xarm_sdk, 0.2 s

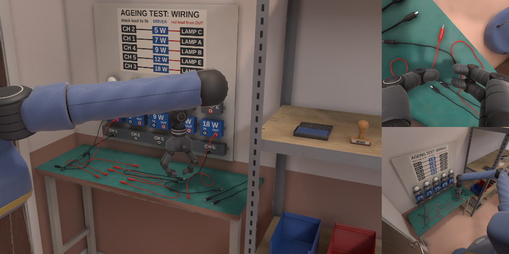R 699 -442 73, -4 -2 -100, -65 76 1, 24, tips 0 -24 158, 15 22 160, -15 23 160. Base. Camera -706 -1167 817, 86 41 -32, 43 -90 0
arm.set_servo_cartesian([699.4, -441.6, 72.6, 179.6, -2.4, -139.3])
arm.set_gripper_position(135)
arm.move_thumb(0.0, -24.1, 158.5)
arm.move_index(15.2, 22.4, 160.2)
arm.move_middle(-15.2, 22.7, 160.0)
base.move(0.0, 0.0, 0.0)

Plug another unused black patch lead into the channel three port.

arm.set_servo_cartesian([705.3, -428.9, 75.9, 181.3, -2.0, -160.8])
arm.set_gripper_position(136)
arm.move_thumb(0.0, -24.0, 158.5)
arm.move_index(15.2, 22.3, 160.3)
arm.move_middle(-15.2, 23.1, 159.9)
